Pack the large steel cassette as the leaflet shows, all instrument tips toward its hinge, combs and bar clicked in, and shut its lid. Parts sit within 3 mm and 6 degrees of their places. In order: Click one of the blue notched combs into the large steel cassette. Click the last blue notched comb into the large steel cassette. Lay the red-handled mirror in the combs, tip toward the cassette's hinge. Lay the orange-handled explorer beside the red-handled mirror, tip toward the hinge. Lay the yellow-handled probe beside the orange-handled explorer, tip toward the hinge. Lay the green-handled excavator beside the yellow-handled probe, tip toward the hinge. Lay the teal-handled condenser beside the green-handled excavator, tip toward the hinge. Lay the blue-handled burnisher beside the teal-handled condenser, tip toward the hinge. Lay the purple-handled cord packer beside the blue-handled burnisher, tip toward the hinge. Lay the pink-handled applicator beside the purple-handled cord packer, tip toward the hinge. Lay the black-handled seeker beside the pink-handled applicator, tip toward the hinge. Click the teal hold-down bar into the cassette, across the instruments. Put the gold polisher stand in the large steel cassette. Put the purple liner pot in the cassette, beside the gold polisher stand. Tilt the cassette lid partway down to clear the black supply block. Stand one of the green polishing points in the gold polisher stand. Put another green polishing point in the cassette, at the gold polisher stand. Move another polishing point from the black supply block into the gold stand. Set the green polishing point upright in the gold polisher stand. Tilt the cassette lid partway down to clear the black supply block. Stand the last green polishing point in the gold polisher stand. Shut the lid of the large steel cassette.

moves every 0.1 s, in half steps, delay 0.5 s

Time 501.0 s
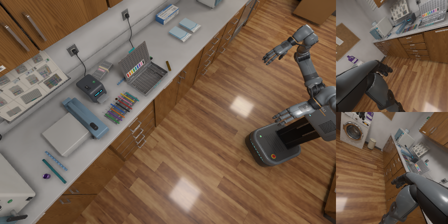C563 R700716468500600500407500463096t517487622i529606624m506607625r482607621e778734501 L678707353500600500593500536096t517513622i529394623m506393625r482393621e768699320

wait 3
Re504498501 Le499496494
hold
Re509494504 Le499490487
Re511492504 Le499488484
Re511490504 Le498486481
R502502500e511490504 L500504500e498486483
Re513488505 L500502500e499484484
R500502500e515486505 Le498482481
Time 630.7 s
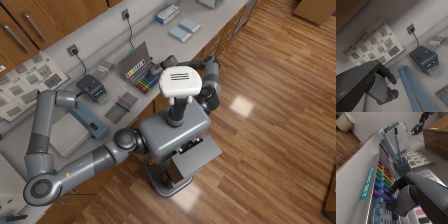C563 R478769466456588520420472447004t516532623i525560625m506544570r487541562e574687425 L384700357500600500584500446005t516469623i525439625m506456575r487460567e412648254

R500466500i500500501m500500501r500500501
R500460500i500498500m500500503r500499503
R502468500t501500500m500500504r500499504
R502478500i500498499
Rm500500502r500500502
R500498500
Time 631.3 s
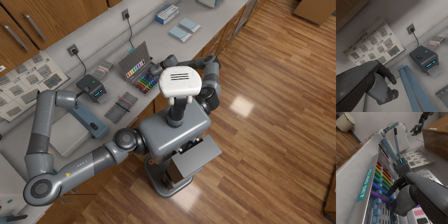C563 R478767466456588520420472447005t516532623i525564625m506544570r487541562e575686425 L384700357500600500584500446005t516469623i525439625m506456575r487460567e412648254

hold
hold
R502484498
R505466497
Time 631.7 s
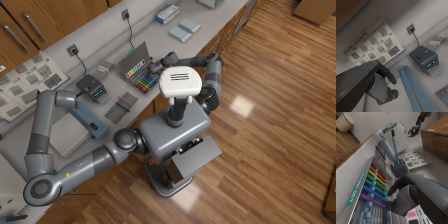C563 R478760466456588520420472446004t517532623i525562625m506544574r487540565e577681426 L384700357500600500584500446005t516469623i525439625m506456575r487460567e412648254

R508440490500502500500
R512422480
R513418476
R511430478
R508454483
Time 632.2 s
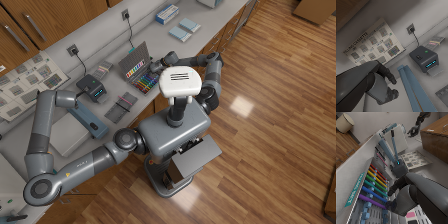C563 R478759466456588520420472447004t517532623i525561625m506544574r487540566e578680426 L384700357500600500584500446005t516469623i525439625m506456575r487460567e412648254

R506478489500498500500
hold
hold
R500500500
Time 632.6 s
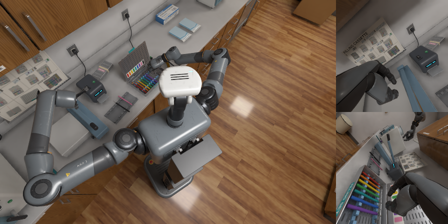C563 R481744462456588520420472447004t517532623i525561625m506544574r487540566e585671424 L384700357500600500584500446005t516469623i525439625m506456575r487460567e412648254

hold
hold
R496498501500500502500
R483494502499504504500
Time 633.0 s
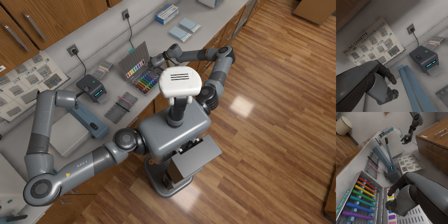C563 R482737460456588520420473446004t517532623i525561625m506544574r487540566e588666422 L384700357500600500584500446005t516469623i525439625m506456575r487460567e412648254

R464488505500508508500
R446480505502512511500
R429472505501516515500e476514509
R419468505501522516500e475518513
R413464506496526518500e471530510
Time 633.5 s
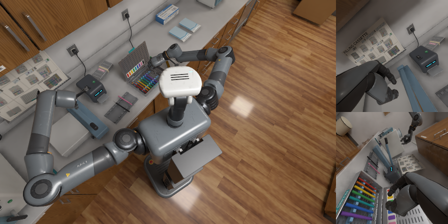C563 R481737460455587520420472447004t517532623i525561625m506544574r487540566e588667422 L384700357500600500584500446005t516469623i525439625m506456575r487460567e412648254

R409460505492530519500e470538508
R409458503488536518500e465542509
R416462498483538513500
R426470490476538509500
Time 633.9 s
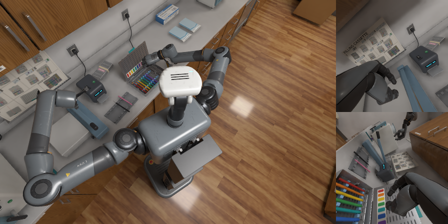C563 R468732461450583525418464455004t517532623i525561625m506544574r487540566e584669424 L384700357500600500584500446005t516469623i525439625m506456575r487460567e412648254

R436474484468538505500e462564498
R450486477464536498500e460566494
R469492471461532490500e463562490
R490492469461524479500e465548490
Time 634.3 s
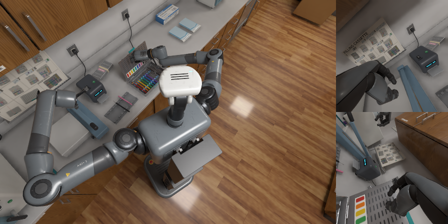C563 R449724462447579530415451478004t517532623i525561625m506544574r487540566e577675426 L384700357500600500584500446005t516469623i525439625m506456575r487460567e412648254

R513490470466514470500e473526494
R531482468473500463500e482504500
R547472463482484459500e489484506
R558460451487470456500e488472510
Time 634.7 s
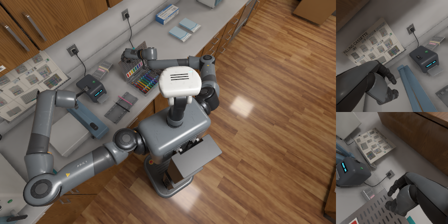C563 R437720459454586523414450514004t517532623i525561625m506544574r487540566e568687426 L384700357500600500584500446005t516469623i525439625m506456575r487460567e412648254

R566452443488460459500e492466510
R569446435490452463500e496464509
R570444433489446467500e496466507
R569444437489446473500e492470507
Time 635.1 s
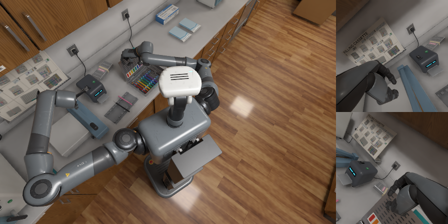C563 R441717451476597504407476528004t517532623i525561625m506544574r487540566e563694425 L384700357500600500584500446005t516469623i525439625m506456575r487460567e412648254

R565446445492448478500e495476505
R559450453494452482500
R551456464495456485500
R542466474496466489500
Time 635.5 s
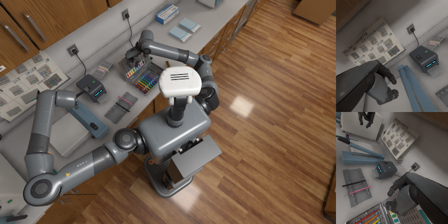C563 R456707437505600493400505498004t517532623i525561625m506544574r487540566e562688427 L384700357500600500584500446005t516469623i525439625m506456575r487460567e412648254

R530476482497476493500
R517484489499486496500
R507492495498494498500
hold
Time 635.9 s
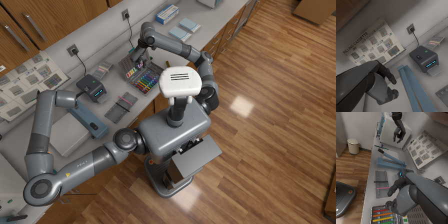C563 R471696426522597494410518461004t517532623i525561625m506544574r487540566e561683428 L384700357500600500584500446005t516469623i525439625m506456575r487460567e412648254

hold
R492512498
R481528494500502500500t500503499i500497499
R463554490t499500500i500499500
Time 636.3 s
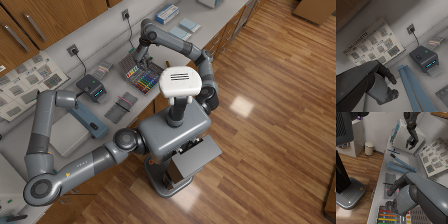C563 R477692422527596497418521447004t517532623i525561625m506544574r487540566e561680428 L384700357500600500584500446005t516469623i525439625m506456575r487460567e412648254

R450574487500504502500t500503499i500498499
R442590485500504502500t501506499i500495499m500500497r500500497
R437596486t500499501i500501501m500500501r500500501
R437598486500502502500t500497501m500500501r500500501
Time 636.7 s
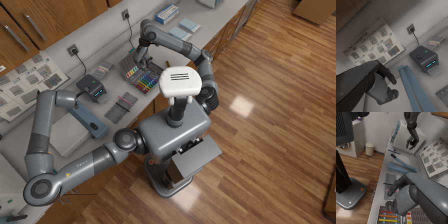C563 R476693422527596496418521446004t517532623i525561625m506544574r487540566e560680428 L384700357500600500584500446005t516469623i525439625m506456575r487460567e412648254

R435598486
R435598486
R436598484
R436598484
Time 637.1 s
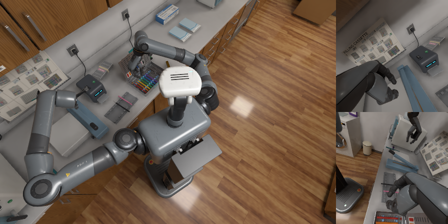C563 R465710419527596495417520448000t517536622i524557624m506544573r487540565e555687427 L384700357500600500584500446005t516469623i525439625m506456575r487460567e412648254

R437596486502498502500
R437596486
R439594487504498501500
R447584489504496501500
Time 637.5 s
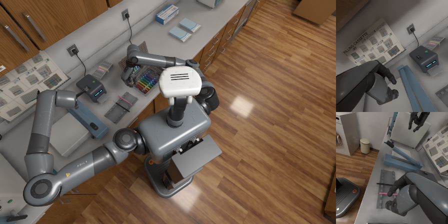C563 R450731416527596494416520449003t517532624i525560625m506544575r487540567e544695424 L384700357500600500584500446005t516469623i525439625m506456575r487460567e412648254

R461568492
R477550493
R489530496
R496514499
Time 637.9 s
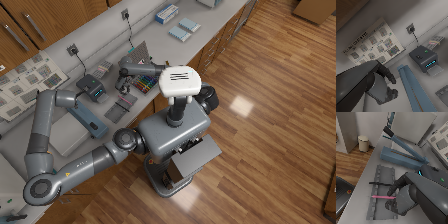C563 R437753413527596494417520448003t517532624i525560625m506544575r487540567e532701417 L384700357500600500584500446005t516469623i525439625m506456575r487460567e412648254

hold
R500500500500498500500
hold
hold
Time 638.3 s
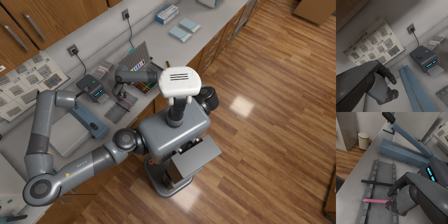C563 R429766411527596495418521447003t517532624i525560625m506544575r487540567e521704410 L384700357500600500584500446005t516469623i525439625m506456575r487460567e412648254

hold
hold
R504510501
R506520501
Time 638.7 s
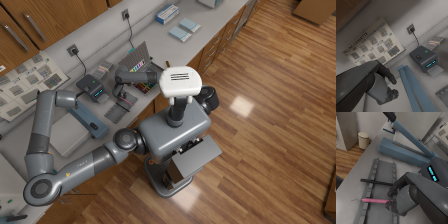C563 R429767411527596496418521446003t517532624i525560625m506544575r487540567e520704409 L384700357500600500584500446005t516469623i525439625m506456575r487460567e412648254

R506524501
R504520501
R502510498
R502502498
hold
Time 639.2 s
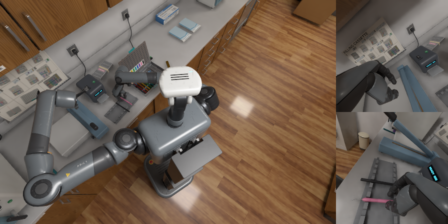C563 R430769411527596496418521446003t517532624i525560625m506544575r487540567e520705408 L384700357500600500584500446005t516469623i525439625m506456575r487460567e412648254

Rt500503500i500496500
Rt500505500i500494500
Rt500505500i500494500
Rt500501500i500497500
